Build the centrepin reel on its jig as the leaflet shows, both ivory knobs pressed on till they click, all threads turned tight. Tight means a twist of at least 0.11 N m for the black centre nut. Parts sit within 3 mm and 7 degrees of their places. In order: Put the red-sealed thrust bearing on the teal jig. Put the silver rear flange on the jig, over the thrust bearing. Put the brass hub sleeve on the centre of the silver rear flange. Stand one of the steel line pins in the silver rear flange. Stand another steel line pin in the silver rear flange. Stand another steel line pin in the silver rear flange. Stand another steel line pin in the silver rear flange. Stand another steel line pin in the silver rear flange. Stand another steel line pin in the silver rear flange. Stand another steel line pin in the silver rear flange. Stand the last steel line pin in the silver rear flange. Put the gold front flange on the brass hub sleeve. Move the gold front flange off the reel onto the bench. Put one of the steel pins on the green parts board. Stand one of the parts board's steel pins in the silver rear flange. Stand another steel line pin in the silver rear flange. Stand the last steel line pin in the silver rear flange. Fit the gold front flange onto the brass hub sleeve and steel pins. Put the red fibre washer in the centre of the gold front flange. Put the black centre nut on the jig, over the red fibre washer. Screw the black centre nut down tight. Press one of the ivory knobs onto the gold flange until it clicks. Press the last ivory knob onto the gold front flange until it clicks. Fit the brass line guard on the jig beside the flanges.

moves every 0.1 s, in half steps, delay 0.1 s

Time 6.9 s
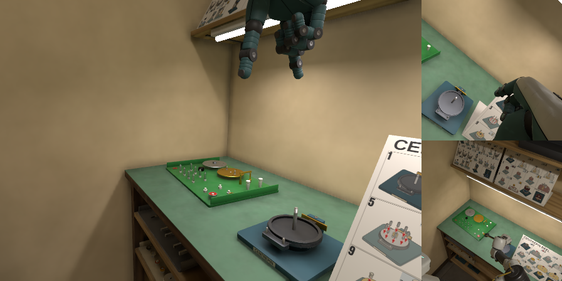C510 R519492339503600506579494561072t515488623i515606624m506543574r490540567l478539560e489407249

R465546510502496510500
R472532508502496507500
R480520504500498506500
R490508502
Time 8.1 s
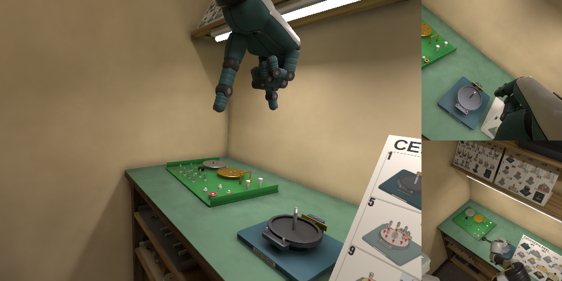C510 R513500340497600507578498563072t515488623i515606624m506543574r490540567l478539560e491409252

R496496502
hold
hold
B501501501
B508505509
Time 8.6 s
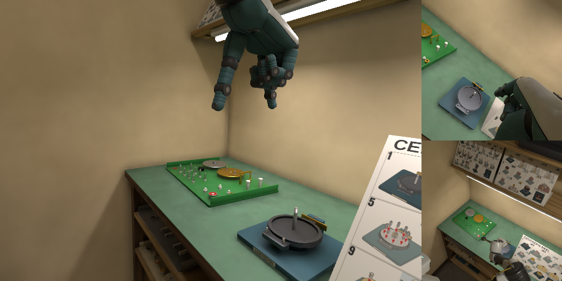C510 R513500340497600507578498563072t515488623i515606624m506543574r490540567l478539560e490409253

B518511522
B528518535
B534523543
B536523544
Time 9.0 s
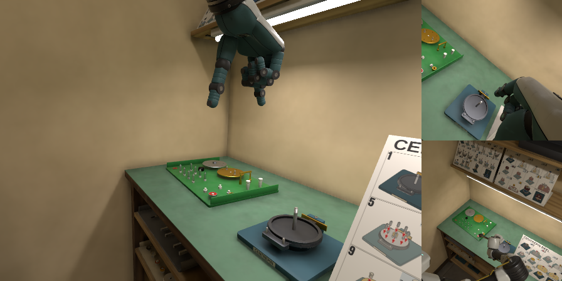C510 R509500358496600507573498568072t515488623i515606624m506543574r490540567l478539560e493408276

B530519537
B520513525
R498492483503500500500
hold
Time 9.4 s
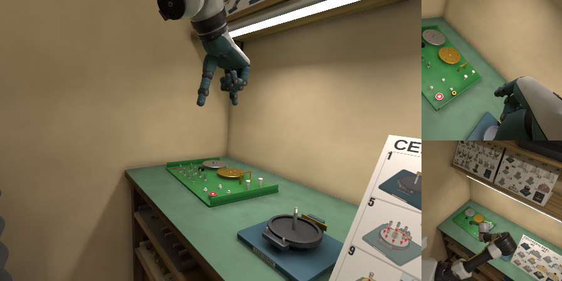C510 R503501386496600505566499575072t515488623i515606624m506543574r490540567l478539560e496410292

R499494486
hold
hold
hold
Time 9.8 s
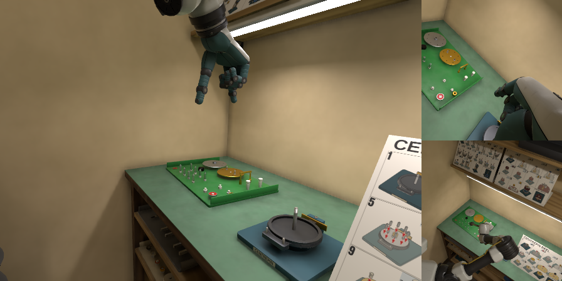C510 R503500382496600507566498575072t515488623i515606624m506543574r490540567l478539560e495409293

hold
hold
hold
hold
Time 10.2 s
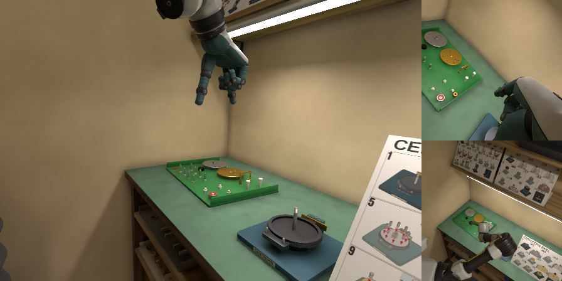C510 R503500384496600506566498575072t515488623i515606624m506543574r490540567l478539560e495409293

hold
hold
R498498501
R500496500
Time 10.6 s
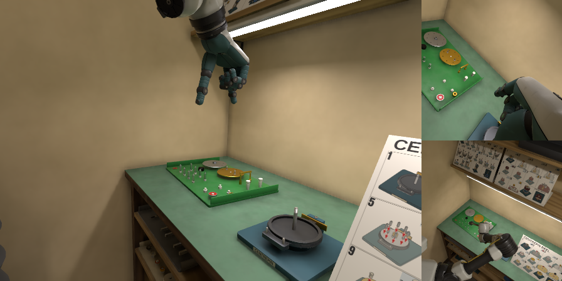C510 R503500383496600506566498575072t515488623i515606624m506543574r490540567l478539560e495409293

R506494498502502499500
R510490497503502497500
R515490493506502498500
R516490492506502498500
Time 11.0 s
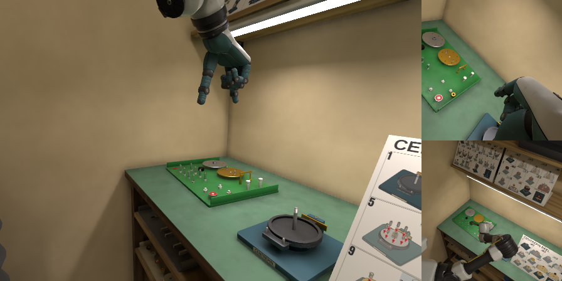C510 R505499383497600507567497574072t515488623i515606624m506543574r490540567l478539560e496412290

R521490491506504498500
R525488490506504495500
R527488488506504495500
R527492485506506495500
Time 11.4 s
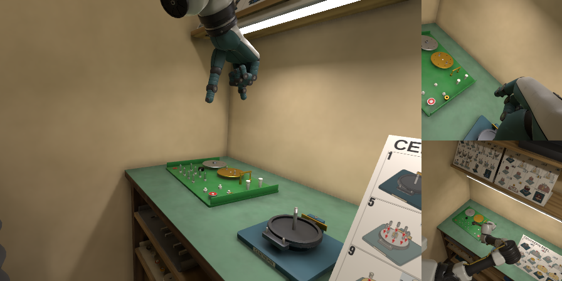C510 R510498381499599512568492573072t515488623i515606624m506543574r490540567l478539560e499419282

R527492483507506496500
R527496483507506496500
R527496483507506496500
R526500481506506498500
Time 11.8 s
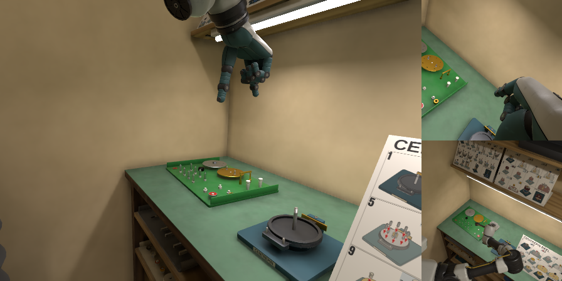C510 R516497378502599517571487569072t515488623i515606624m506543574r490540567l478539560e501431273

R524504482506506498500
R520508483507506499500
R517512486506506501500
R513516487506506501500
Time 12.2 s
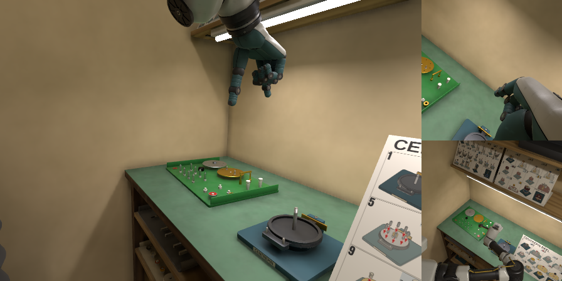C510 R521498374503598521574484566072t515488623i515606624m506543574r490540567l478539560e500450266

R510518490503506500500
R505520493503506500500e476610494
R505520496e476608502
R500522500e472616513
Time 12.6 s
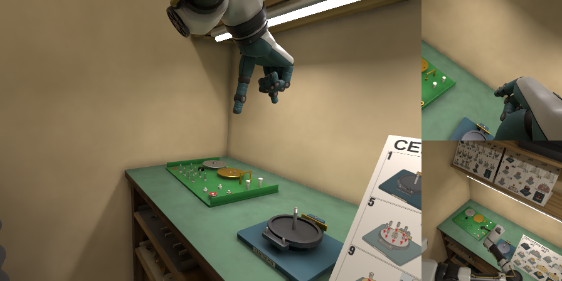C510 R523502372503597523576483562072t515488623i515606624m506543574r490540567l478539560e497471264

R497520503499502498500
R494520505
R491518508496502498500
R488518510493500498500
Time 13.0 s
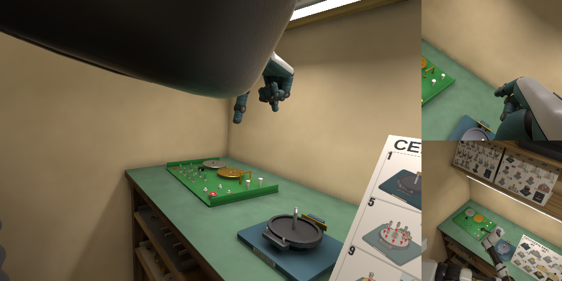C510 R523507372504597523577483562072t515488623i515606624m506543574r490540567l478539560e490490269

R483516514492498499500
R480514517492496499500
R476512518492496499500
R473510520491496502500
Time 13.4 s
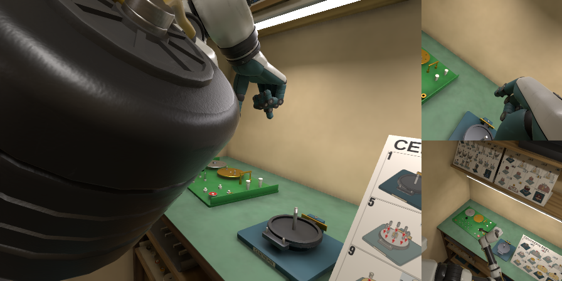C510 R520510374504598518576486564072t515488623i515606624m506543574r490540567l478539560e482506282

R468510521491494502500
R467508522493492504500
R465506521493492504500
R465502521493492504500
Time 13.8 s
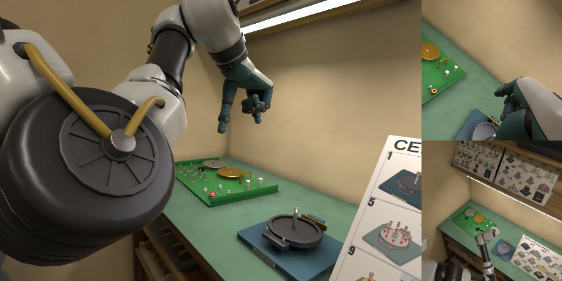C510 R514513378501599513573490568072t515488623i515606624m506543574r490540567l478539560e474515295

R464500519493492504500
R466498518495492504500
R470498517495494504500
R473496515495494504500
